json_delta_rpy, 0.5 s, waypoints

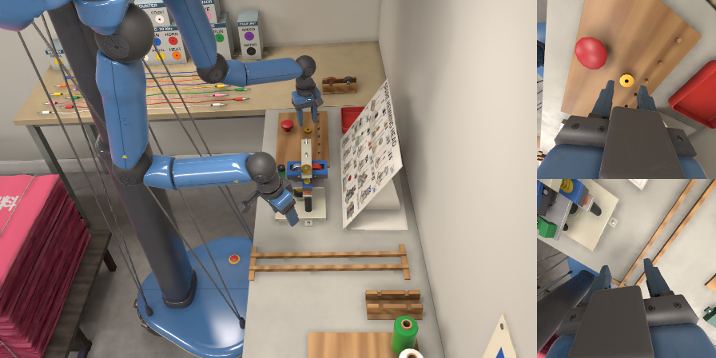R 353 -177 153, 19 18 -97, 68 -74 0, 60. L 411 355 67, 0 0 -100, 95 32 0, 43. Base. Camera 453 -1087 1175, -10 71 -69, 99 6 -9

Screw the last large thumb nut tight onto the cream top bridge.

{"right": {"position": {"x": 0.2, "y": 0.0, "z": 0.0}}, "left": {"position": {"x": 0.4, "y": -0.1, "z": -42.6}, "rotation": {"roll": 0.0, "pitch": 0.0, "yaw": -0.5}}, "base": {"forward": 0.2, "left": 0.0, "turn_left": 0.0}}
